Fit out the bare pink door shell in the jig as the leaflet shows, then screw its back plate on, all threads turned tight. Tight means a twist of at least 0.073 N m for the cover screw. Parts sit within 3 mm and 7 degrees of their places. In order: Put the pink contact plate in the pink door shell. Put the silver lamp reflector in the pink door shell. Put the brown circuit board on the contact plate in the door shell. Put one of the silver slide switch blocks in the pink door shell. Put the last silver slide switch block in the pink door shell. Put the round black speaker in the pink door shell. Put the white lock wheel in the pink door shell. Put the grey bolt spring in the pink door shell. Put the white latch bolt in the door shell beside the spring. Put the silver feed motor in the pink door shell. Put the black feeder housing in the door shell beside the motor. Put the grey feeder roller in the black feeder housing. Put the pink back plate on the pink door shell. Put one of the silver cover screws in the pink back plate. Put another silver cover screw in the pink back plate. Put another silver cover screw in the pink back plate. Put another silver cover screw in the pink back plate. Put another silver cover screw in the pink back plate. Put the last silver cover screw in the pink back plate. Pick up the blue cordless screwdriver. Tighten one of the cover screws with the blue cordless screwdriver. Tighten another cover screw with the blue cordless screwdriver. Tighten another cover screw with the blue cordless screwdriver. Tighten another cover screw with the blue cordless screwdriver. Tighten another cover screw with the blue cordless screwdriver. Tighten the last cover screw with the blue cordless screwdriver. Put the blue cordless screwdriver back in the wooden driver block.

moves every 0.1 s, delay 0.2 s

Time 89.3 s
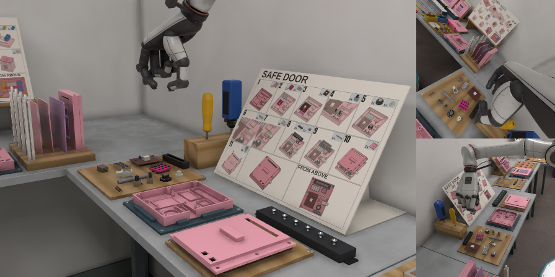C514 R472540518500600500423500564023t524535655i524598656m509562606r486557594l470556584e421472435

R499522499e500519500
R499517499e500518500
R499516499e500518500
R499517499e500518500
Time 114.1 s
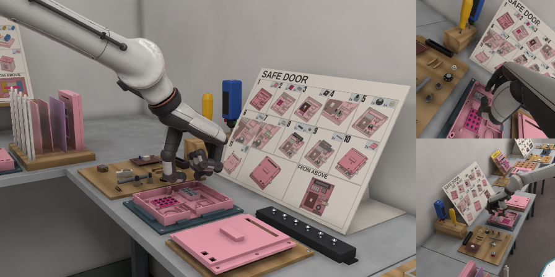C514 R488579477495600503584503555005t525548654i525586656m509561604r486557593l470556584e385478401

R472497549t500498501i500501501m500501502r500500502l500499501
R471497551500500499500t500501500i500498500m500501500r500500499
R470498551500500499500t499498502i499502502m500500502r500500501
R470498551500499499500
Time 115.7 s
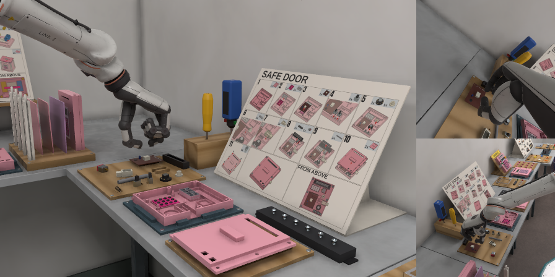C514 R459577532500600500583500556005t524547655i525586657m509562606r486557593l469555584e385484423

hold
hold
R500499499
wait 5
R499501500
R499504502
R499509505
R500511506
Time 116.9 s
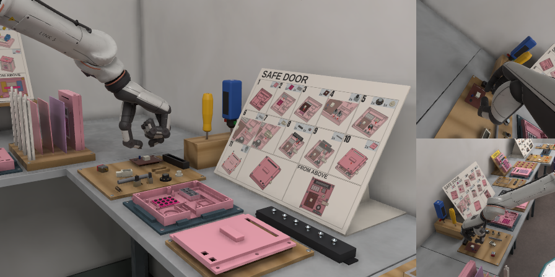C514 R458579532500600500583500556005t524547655i525586657m509562606r486557593l469555584e385484424

R500512505
R499511504
R499507502
R499503500
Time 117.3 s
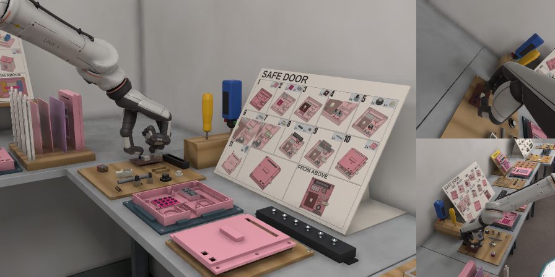C514 R458584535500600500583500556005t524547655i525586657m509562606r486557593l469555584e387486427

hold
R500500499
hold
hold
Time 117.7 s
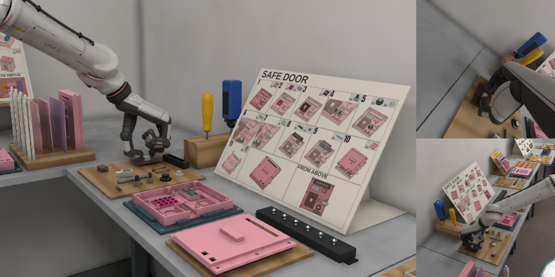C514 R459585535500600500583500556005t524547655i525586657m509562606r486557593l469555584e387486427

hold
Rt500506500i500495500
hold
Ri500495500
Rt500499499i500499499
Rt501501498i501497498m500500498r500500499l501501499
Rt501503498i501496498m500499495r500500496l501501496
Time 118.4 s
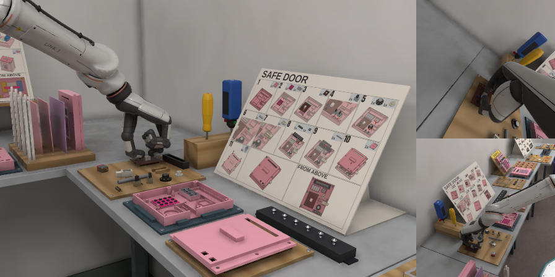C514 R459585535500600500583500556000t524551656i525583658m509561606r486557593l469555584e387486427

R499498500r500500496
R499496500m500500495r500500496l501501496
R500492499t500504498m500500495r500500496l501501497
R500488499m500500495r500501496l501501497
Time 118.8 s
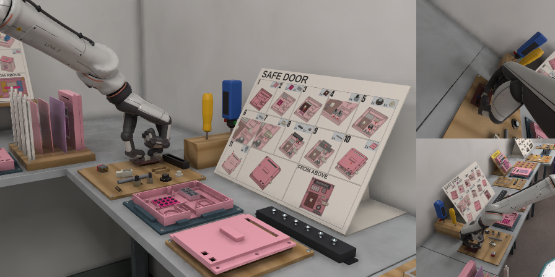C514 R458585535500600500583500556000t525550655i526582657m509561601r486557590l470556581e387486427

R500486497m500500496r500501496l500501497
R502485492m500501497r500501496l500501497
R505486482
R507489471m500502498r499502498l500501498
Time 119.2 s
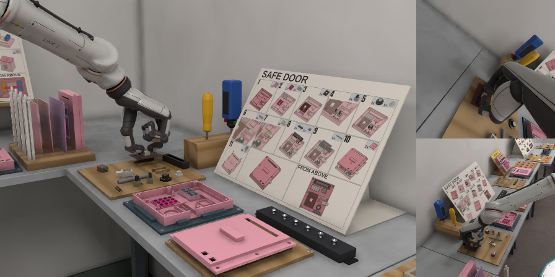C514 R459581535500600500583500556000t524551655i526582657m509561595r486558584l470558576e386485425

R510492460
R514496449
R516499443
R516500442
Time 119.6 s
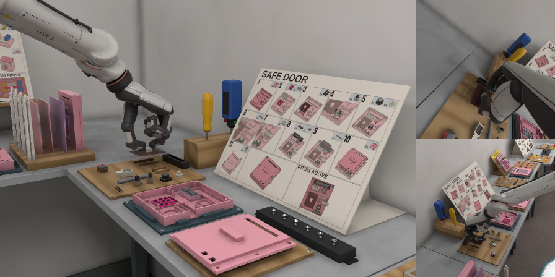C514 R462577521501600501583499556001t524551655i526582657m509563592r486559582l469559574e383480413

R516500442
R515500441499501501500
R515500441
R516500443
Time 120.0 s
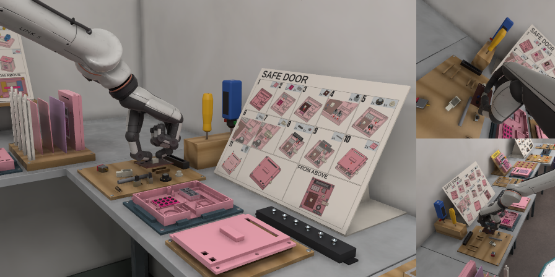C514 R469577495500600501583499556001t524551655i526582657m509563592r486560582l469559574e377476400

R514502450
R511506459
R508508470
R505509481
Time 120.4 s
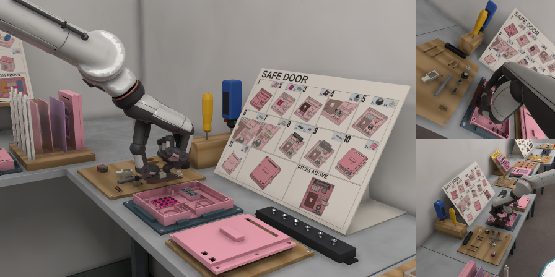C514 R475578471500600501583500555001t524551655i526582657m509563592r486560582l469559574e372475393

R502508491
R501506497
R500503499
hold
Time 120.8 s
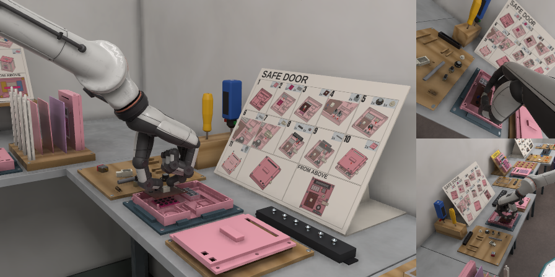C514 R477582464499600501583500555001t524551655i526582657m509563592r486560582l469559574e372475393

hold
hold
hold
hold
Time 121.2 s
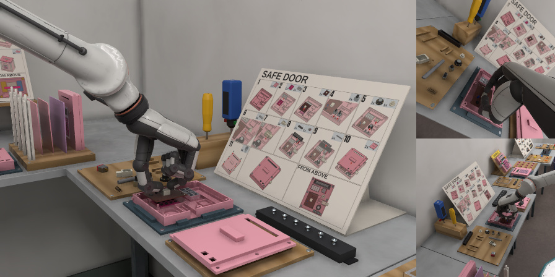C514 R477582464500600500583500555001t524551655i526582657m509563592r486560582l469559574e372475393

R500500501
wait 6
R499499500501500500500
R500499499503501501500
R500500498504502501500
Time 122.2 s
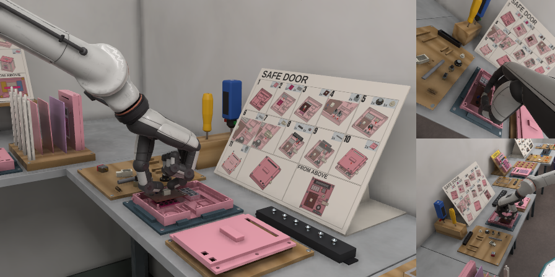C514 R478583464500600500583500555001t524551655i526582657m509563592r486560582l469559574e372476393

R500500498504502501500
R500500499502501501500
R500501500501501501500
R500502500
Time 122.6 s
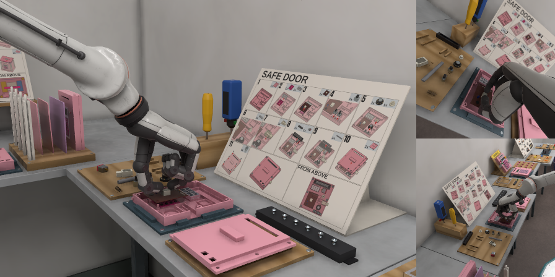C514 R478583464498600505585499553001t524551655i526582657m509563592r486560582l469559574e372475393

hold
R499502500
R499502500
R499502500
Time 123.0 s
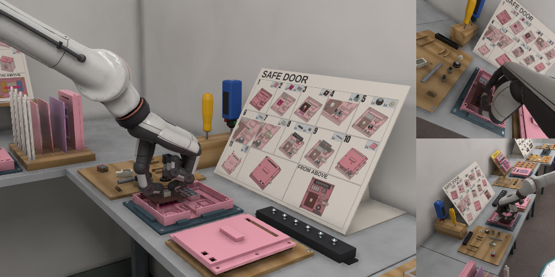C514 R478583464497600506585499553001t524551655i526582657m509563592r486560582l469559574e373476393

R500502500
R500502500
R500502500
hold
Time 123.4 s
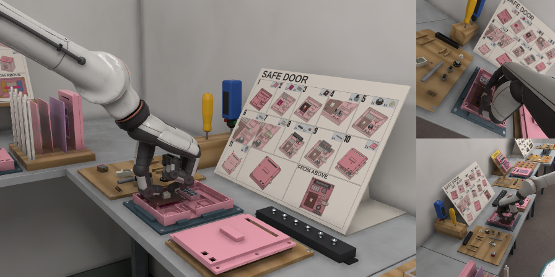C514 R478585464497600506585499553001t524551655i526582657m509563592r486560582l469559574e373476394

R499501500
hold
hold
hold
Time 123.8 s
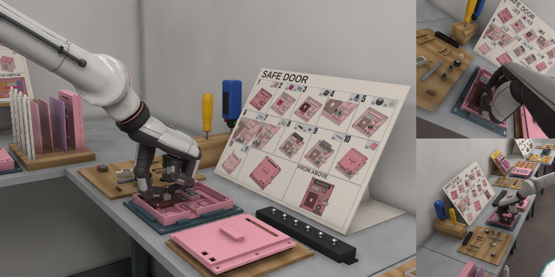C514 R478585464497600506585499553001t524551655i526582657m509563592r486560582l469559574e373476394

Rt501502499i500498499
Rt500499500i500499500
Ri500501500
Rt500498500i500502500
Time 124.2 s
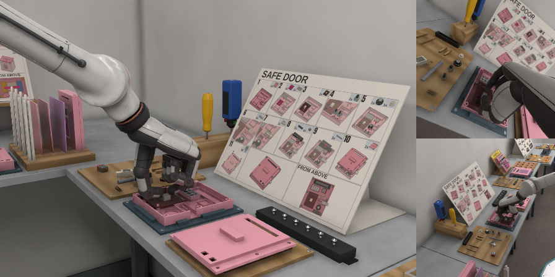C514 R478585464497600506585499553001t524550655i526582657m509563592r486560582l469559574e373476394

Ri500503500m500500501r500500501l500499501
Rm500499507r500497504l500499502
Rm500499510r501496505l501497505
Rm499500508r501497505l501497505
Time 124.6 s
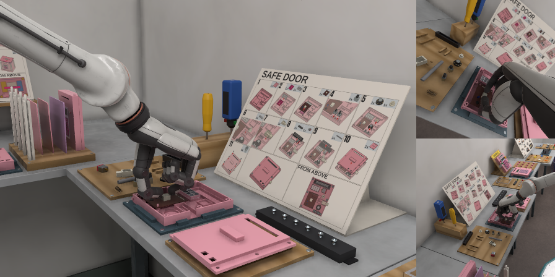C514 R478585464497600506585499553004t524549655i526585657m509563595r486558583l469558575e373476394

Rm499499505r500500503l501498505
Rm500500503r500500503
Rm500500502r500500503l501500503
Rr500500503
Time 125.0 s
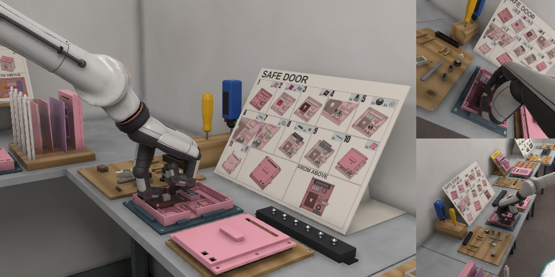C514 R478585464497600506585499553004t524548655i526585657m509561604r486556589l470555581e373476394

Rm500500501l500500502
R500497500r499501502l500500502
R500493500
R500489499
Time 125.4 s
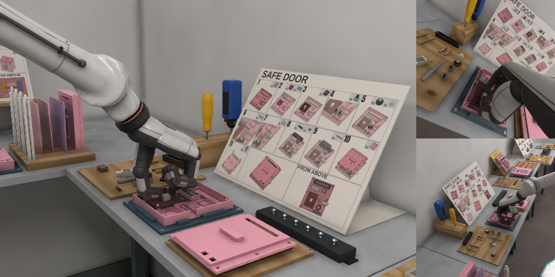C514 R478585464497600506585499553004t524548655i526585657m509562605r486556592l470555584e373476394

R499486499
R499485500
R499487500
R500492500
